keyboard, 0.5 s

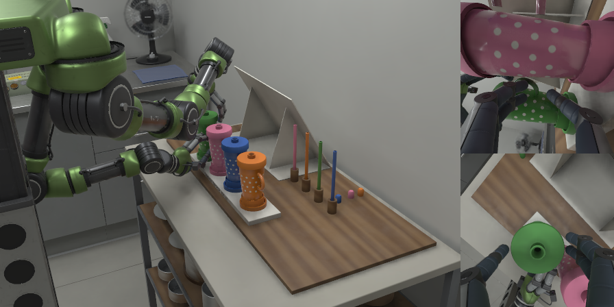R -106 617 1598, 6 99 16, 96 -1 -29, 90, tips 0 -54 145, 12 53 147, -12 53 147. L -100 701 1538, 72 -14 68, 10 99 9, 29, tips 0 24 146, 12 -23 147, -12 -23 147. Base. Camera 1698, -2 43 90, 100 4 0

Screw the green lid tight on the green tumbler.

R> f1 q10 x16 thumb 0 8 0 index 0 -9 0 middle 0 -9 0
